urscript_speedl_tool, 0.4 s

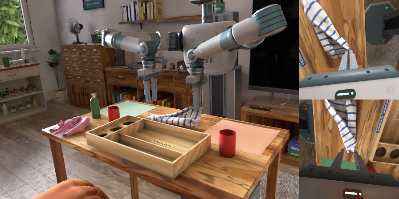R -13 358 1211, 0 100 0, -64 0 -77, 40. L 210 398 1171, 0 100 0, 64 0 77, 6. Base. Camera 460, -2 28 96, 100 6 0

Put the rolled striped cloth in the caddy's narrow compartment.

speedl(in_tool([0.000, 0.000, 0.000, 0.00, 0.00, 0.00]), a=5) # right
rq_move(176) # right
speedl(in_tool([-0.022, 0.028, 0.051, 0.00, 0.00, 0.00]), a=5) # left
rq_move(246) # left
set_base([0.000, 0.000, 0.000])
